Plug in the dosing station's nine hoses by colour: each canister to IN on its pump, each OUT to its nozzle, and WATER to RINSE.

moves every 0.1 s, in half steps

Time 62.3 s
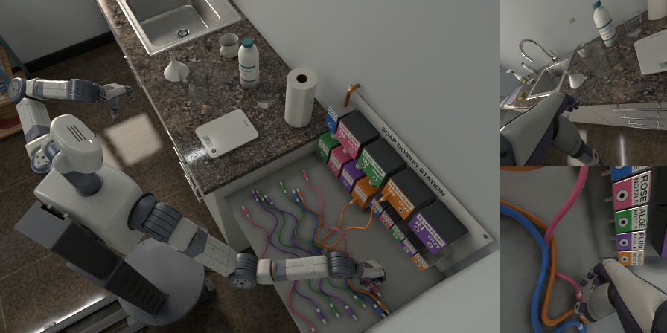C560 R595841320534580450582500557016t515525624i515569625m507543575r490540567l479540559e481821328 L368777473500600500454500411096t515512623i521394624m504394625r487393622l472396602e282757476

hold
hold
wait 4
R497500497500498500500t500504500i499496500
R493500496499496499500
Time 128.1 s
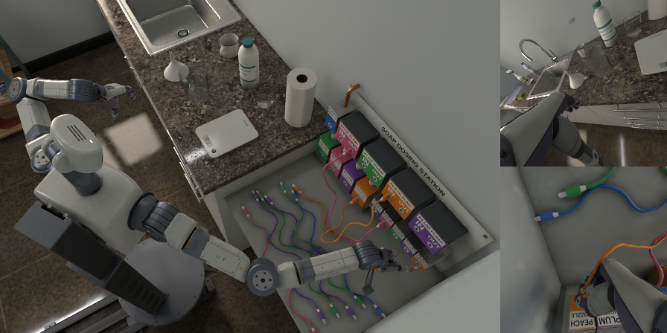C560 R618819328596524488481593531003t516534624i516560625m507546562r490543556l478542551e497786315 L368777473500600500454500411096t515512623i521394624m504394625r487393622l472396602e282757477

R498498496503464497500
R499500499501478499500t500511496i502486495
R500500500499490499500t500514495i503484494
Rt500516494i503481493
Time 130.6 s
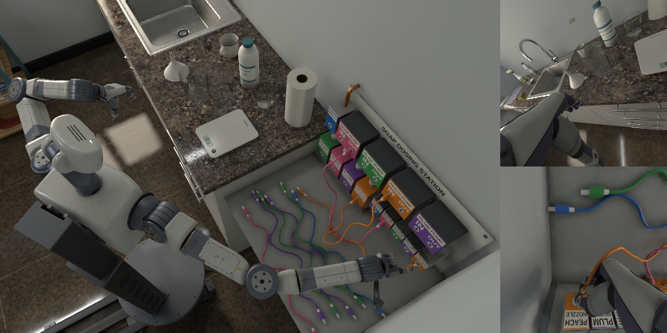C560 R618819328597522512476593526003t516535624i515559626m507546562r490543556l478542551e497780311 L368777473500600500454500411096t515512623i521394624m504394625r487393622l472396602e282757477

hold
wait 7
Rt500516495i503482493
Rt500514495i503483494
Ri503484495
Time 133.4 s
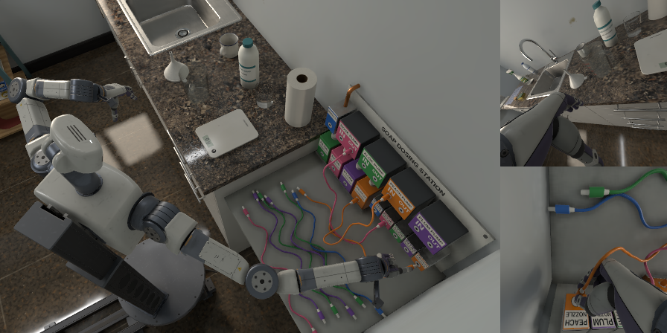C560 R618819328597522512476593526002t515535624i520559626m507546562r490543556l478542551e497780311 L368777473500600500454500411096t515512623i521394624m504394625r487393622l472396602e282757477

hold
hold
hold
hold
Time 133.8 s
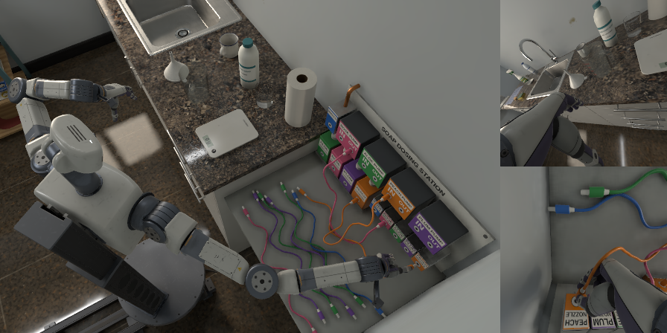C560 R618819328597522512476593526001t513536624i521559626m507546562r490543556l478542551e497780311 L368777473500600500454500411096t515512623i521394624m504394625r487393622l472396602e282757477

hold
hold
hold
Rt504515495i499481492
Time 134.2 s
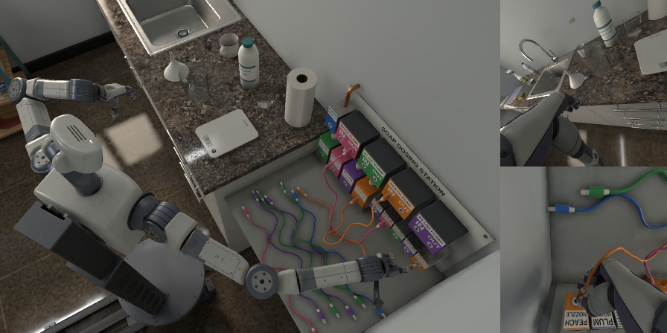C560 R618819328597522512476593526001t513536624i521559626m507546562r490543556l478542551e497780311 L368777473500600500454500411096t515512623i521394624m504394625r487393622l472396602e282757477

Rt504514496i498482493
Rt504513496i498483493
Rt504513496i499484494
Rt503513496
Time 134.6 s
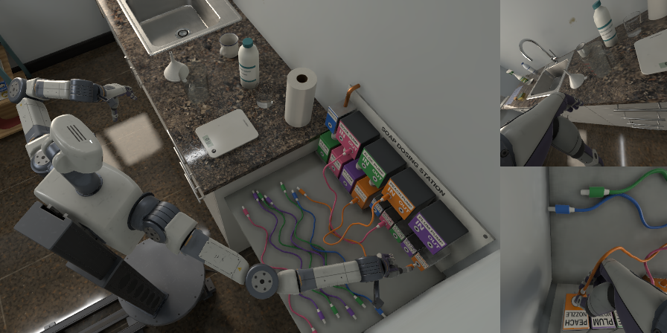C560 R618819328597522512476593526003t514535624i516559626m507546562r490543556l478542551e497780311 L368777473500600500454500411096t515512623i521394624m504394625r487393622l472396602e282757477

hold
Ri502485495
Rt501513496
hold
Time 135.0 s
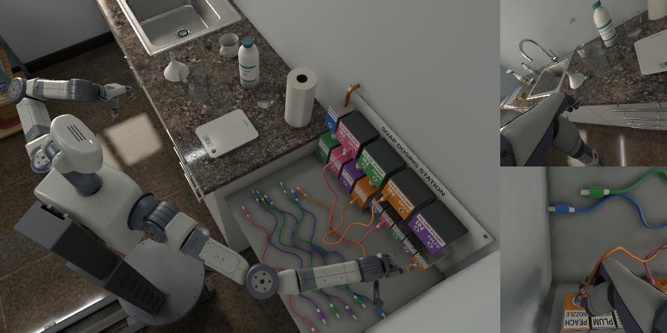C560 R618819328597522512476593526003t515535624i516559626m507546562r490543556l478542551e497780311 L368777473500600500454500411096t515512623i521394624m504394625r487393622l472396602e282757477

hold
Rt501512496
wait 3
Rt501514496i503484494
hold
hold
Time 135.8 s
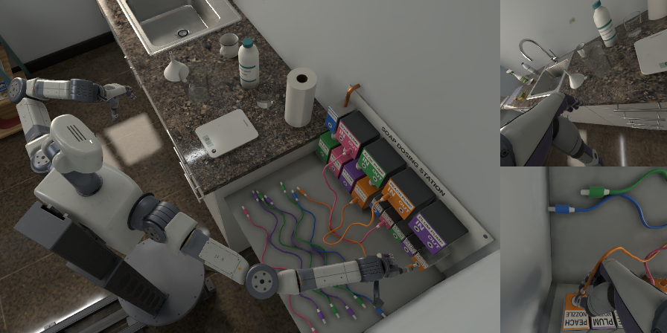C560 R618819328597522512476593526003t515534624i516559626m507546562r490543556l478542551e497780311 L368777473500600500454500411096t515512623i521394624m504394625r487393622l472396602e282757477

Rt502518494i503480493
Ri503479492
Rt502519493
hold
hold
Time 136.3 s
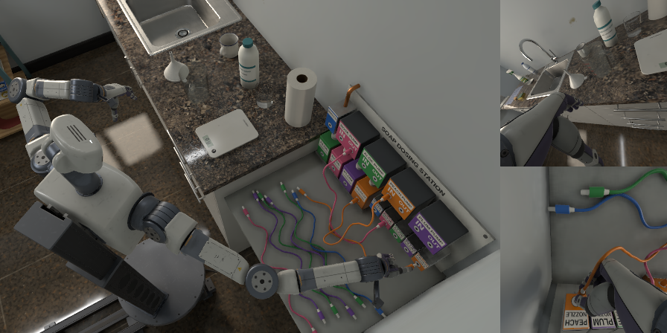C560 R618819328597522512476593526002t515535624i515559626m507546562r490543556l478542551e497780311 L368777473500600500454500411096t515512623i521394624m504394625r487393622l472396602e282757477

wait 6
Rt502517494i504480492
Rt501515495i503482493
Ri503483494
Rt501514496
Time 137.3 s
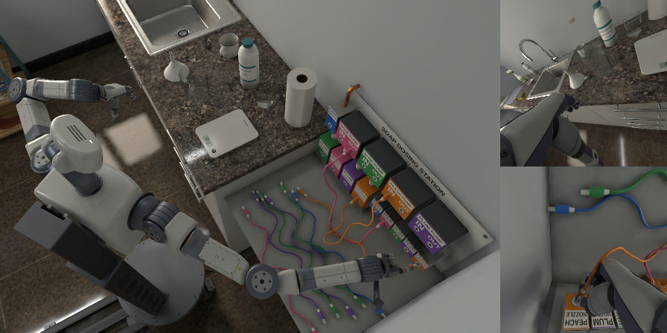C560 R618819328597522512476593526003t515535624i516559626m507546562r490543556l478542551e497780311 L368777473500600500454500411096t515512623i521394624m504394625r487393622l472396602e282757477

hold
Rt501513496i502484494
hold
Ri502484495
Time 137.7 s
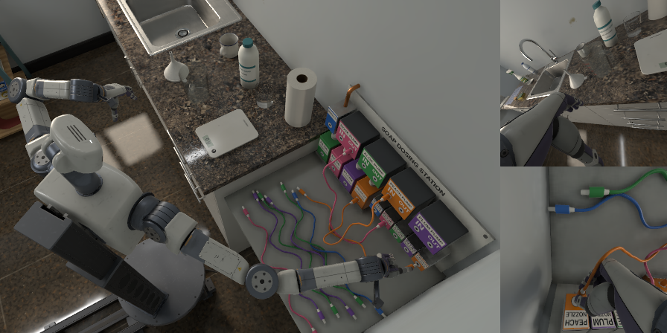C560 R618819328597522512476593526003t515534624i516559626m507546562r490543556l478542551e497780311 L368777473500600500454500411096t515512623i521394624m504394625r487393622l472396602e282757477

hold
Rt501513496i502485495
Ri502484495
hold
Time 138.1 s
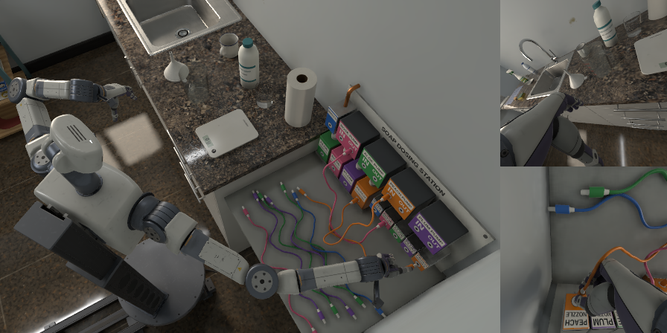C560 R618819328597522512476593526003t515534624i515559626m507546562r490543556l478542551e497780311 L368777473500600500454500411096t515512623i521394624m504394625r487393622l472396602e282757477

hold
Rt501514496i503483494
hold
hold
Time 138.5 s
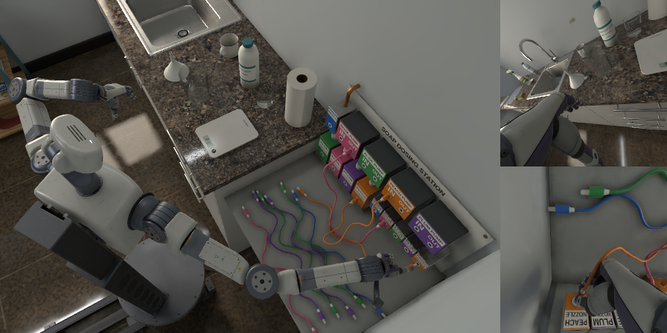C560 R618819328597522512476593526003t515534625i516559627m507546562r490543556l478542551e497780311 L368777473500600500454500411096t515512623i521394624m504394625r487393622l472396602e282757477

Rt502519494i504479492
Rt502520493i504478491
hold
hold
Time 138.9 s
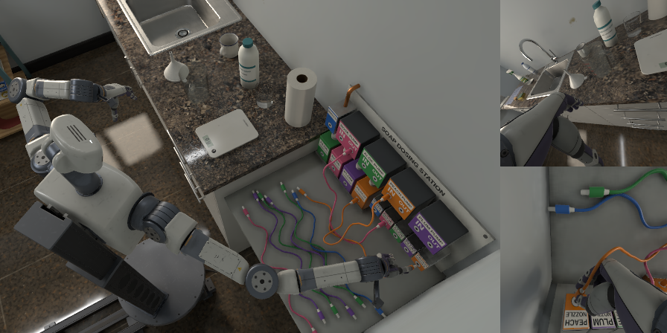C560 R618819328597522512476593526001t513536624i524558627m507546562r490543556l478542551e497780311 L368777473500600500454500411096t515512623i521394624m504394625r487393622l472396602e282757477

hold
Rt504512495
Rt504515493i497487493
Rt502492503i493504503m499498512r500497510l501497509
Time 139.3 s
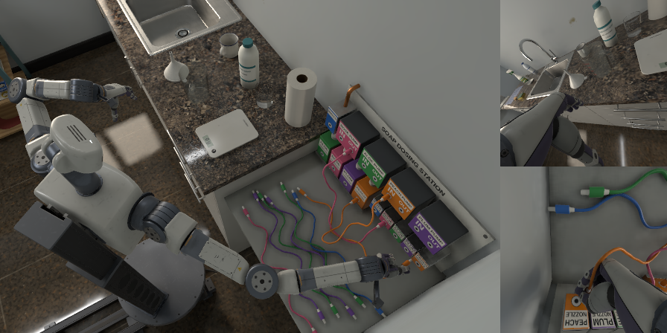C560 R618819328597522512476593526000t512546621i522547623m507546562r490543556l478542551e497780311 L368777473500600500454500411096t515512623i521394624m504394625r487393622l472396602e282757477

hold
Ri498501501
Ri500497499
Rt502507498i501494498
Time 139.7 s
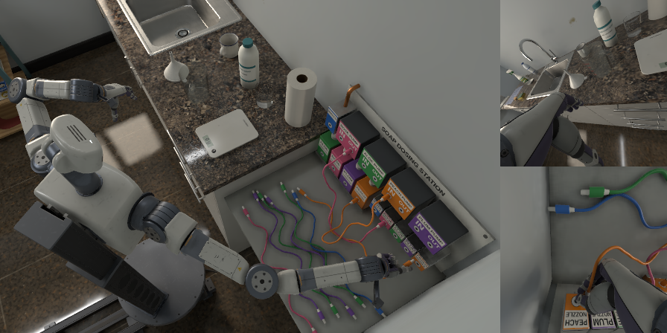C560 R618819328597522512476593526000t514537625i517550625m506543574r490540566l479539559e497780311 L368777473500600500454500411096t515512623i521394624m504394625r487393622l472396602e282757477

Rt502519493i503484493m500500498r500500498l500501498
Rt502520493i503484493m500500497r500500497l501500497
hold
Rt503516494m500500497r500500497l501500497
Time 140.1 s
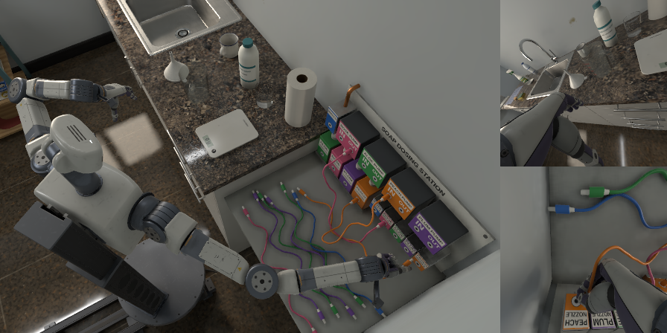C560 R618819328597522512476593526000t514540624i517549625m506544572r490540563l479539557e497780311 L368777473500600500454500411096t515512623i521394624m504394625r487393622l472396602e282757477

Rt503518493i503482492m500500497r500500497
Rt503516494i503484493m500500497l500500498
Rm500500497r500500497l500500498
Rt504521491i504480490m500500497l500500498
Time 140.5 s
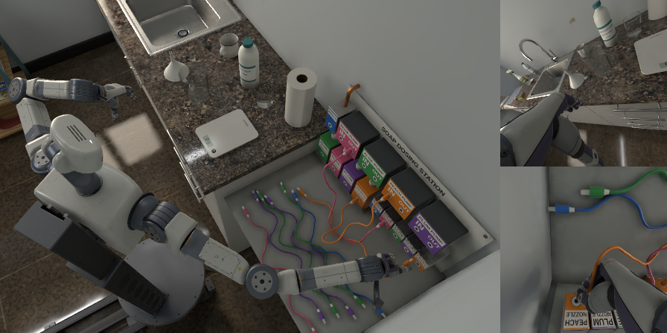C560 R618819328597522512476593526000t514540624i517549625m506544568r490540560l479539554e497780311 L368777473500600500454500411096t515512623i521394624m504394625r487393622l472396602e282757477

Rt503517494i503484493m501500497r500501497l500501498
Rm501500497l500501498
Rt504516494i503485493
Rt503515495i502485494m500501498r500501499l500501499
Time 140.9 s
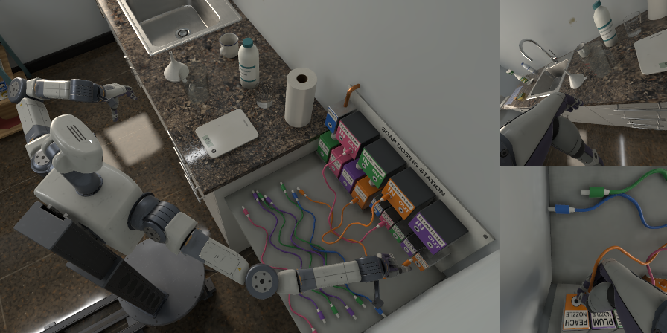C560 R618819328597522512476593526000t513540624i517549625m507544564r490541557l479540552e497780311 L368777473500600500454500411096t515512623i521394624m504394625r487393622l472396602e282757477

Rt503514495i502486494
Rt503515495i502485494r499501499l500501499
Rt503517493i498484492m500501499r499501499
Rt504518493i498484492
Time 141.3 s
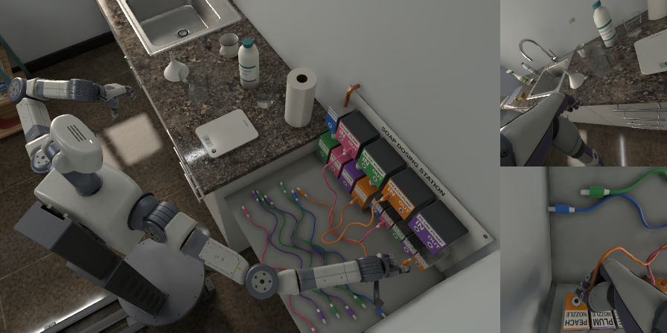C560 R618819328597522512476593526000t510544623i518547624m507545563r490542556l478541551e497780311 L368777473500600500454500411096t515512623i521394624m504394625r487393622l472396602e282757477

Rt507520492i503480489r500501499
Rt509522491i504479488
Rt510523490i505478487
Rt510520491i504483490
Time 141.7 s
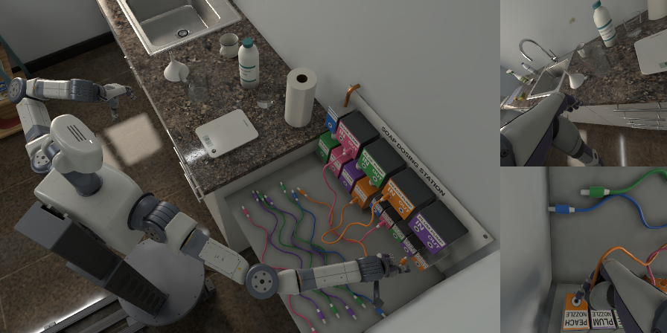C560 R618819328597522512476593526000t508550621i519538620m507545562r490543556l478542551e497780311 L368777473500600500454500411096t515512623i521394624m504394625r487393622l472396602e282757477

Rt509517492i503487492
hold
Rt509516493
hold
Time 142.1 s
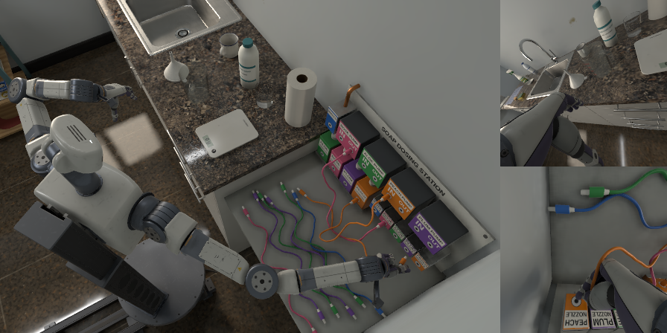C560 R618819328597522512476593526000t509551620i519537620m507546562r490543556l478542551e497780311 L368777473500600500454500411096t515512623i521394624m504394625r487393622l472396602e282757477

R496502499503502500500
R485502492510510501500
R478504488517518502500
R485500489523524502500
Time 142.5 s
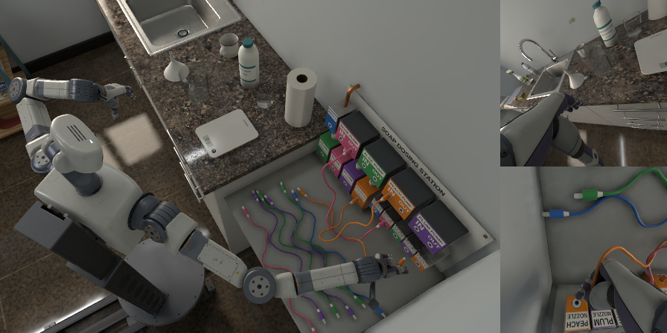C560 R615819327597522507477591533000t509550621i519537620m507546562r490543556l478542551e494783308 L368777473500600500454500411096t515512623i521394624m504394625r487393622l472396602e282757477

R496502496528528501500
R500502500530530500500
R499504501530530500500
R497504500528530501500
